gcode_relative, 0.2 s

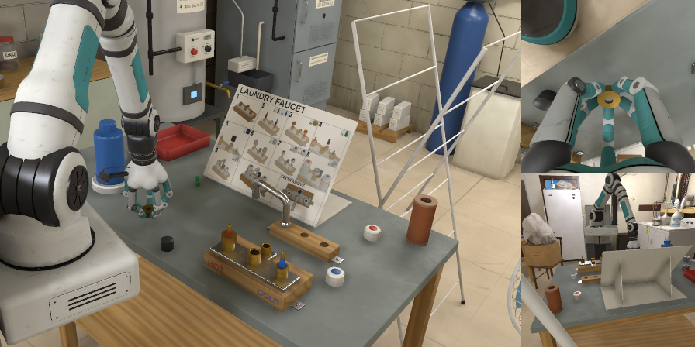R 403 342 898, 9 8 -99, 94 33 11, 30, tips 0 -22 147, 22 -7 147, 14 20 146, -13 19 147, -21 -7 147. Base. Camera -124 -728 1609, 57 69 -45, 79 -61 6

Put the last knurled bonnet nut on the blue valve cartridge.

G91 G1 X5.5 Y-7.0 Z5.5 A3.8 B-5.0 C3.3 S15.4
